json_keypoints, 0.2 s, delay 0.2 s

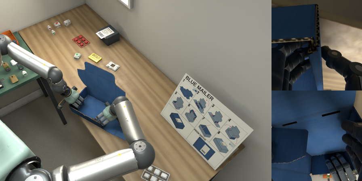R 545 -49 54, 3 49 -87, -100 9 1, 110, tips 0 -79 141, 23 46 147, 0 49 147, -23 57 148. L 513 160 32, 30 0 -95, 3 100 1, 3, tips 0 13 143, 23 -11 145, 0 -8 145, -23 -5 144. Base. Camera 113 -603 1200, 47 37 -80, 63 -78 0
{"right": {"points": [540.7, -107.6, 158.9, 609.5, -55.4, 53.2, 479.7, -43.4, 55.0], "thumb": [0.0, -79.3, 140.6], "index": [23.0, 45.7, 146.9], "middle": [0.0, 48.8, 146.9], "ring": [-23.0, 57.3, 148.2]}, "left": {"points": [476.3, 160.1, 146.8, 513.1, 171.8, 32.6, 512.4, 148.8, 32.3], "thumb": [0.0, 12.9, 142.9], "index": [23.0, -11.3, 145.2], "middle": [0.0, -7.9, 144.6], "ring": [-23.0, -4.6, 143.6]}, "base": [0.0, 0.0, 0.000]}

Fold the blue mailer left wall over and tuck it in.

{"right": {"points": [536.4, -81.3, 214.0, 585.4, -30.8, 103.3, 485.1, -1.5, 123.3], "thumb": [0.0, -68.2, 144.7], "index": [23.0, 33.5, 147.0], "middle": [0.0, 34.5, 146.9], "ring": [-23.0, 64.8, 146.4]}, "left": {"points": [478.4, 154.2, 139.5, 515.1, 162.2, 25.0, 514.2, 142.2, 25.1], "thumb": [0.0, -16.1, 126.9], "index": [23.0, 1.9, 139.7], "middle": [0.0, 4.9, 138.6], "ring": [-23.0, 5.4, 138.2]}, "base": [-0.1, 0.3, 0.002]}
